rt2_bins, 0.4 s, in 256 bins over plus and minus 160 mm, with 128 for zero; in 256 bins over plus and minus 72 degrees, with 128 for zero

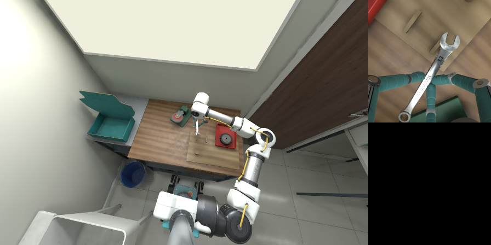R 565 18 115, -4 0 -100, -22 97 1, 9, tips 0 -15 199, 5 7 197, -6 7 197. Camera 108 10 969, 47 11 -87, 23 -97 0

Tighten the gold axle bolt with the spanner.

0 151 154 132 125 129 58 255 128 128 128 128 128 128 128 128 128
